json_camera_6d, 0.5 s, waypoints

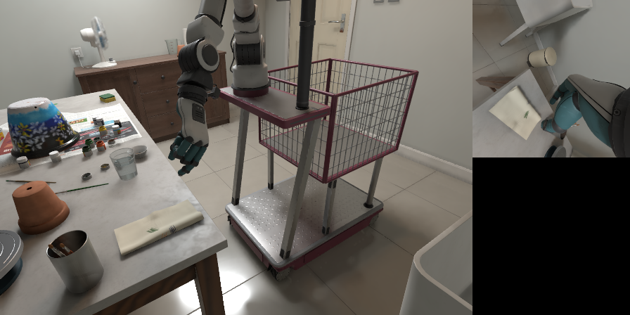R -132 11 596, -56 77 30, 51 61 -61, 25, tips 15 19 125, 15 74 126, 6 44 74, -10 40 66. Camera 1200, -6 -87 -50
{"arm": {"position": [-0.132, 0.011, 0.596], "rotation": [0.652, 0.191, 0.733, 0.509, 0.607, -0.611], "gripper": 0.025, "thumb": [0.015, 0.019, 0.125], "index": [0.015, 0.074, 0.126], "middle": [0.006, 0.044, 0.074], "ring": [-0.010, 0.040, 0.066]}}

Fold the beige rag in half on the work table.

{"arm": {"position": [-0.130, 0.010, 0.595], "rotation": [0.652, 0.192, 0.734, 0.507, 0.609, -0.610], "gripper": 0.025, "thumb": [0.015, 0.019, 0.125], "index": [0.016, 0.075, 0.126], "middle": [0.006, 0.044, 0.074], "ring": [-0.010, 0.040, 0.066]}}
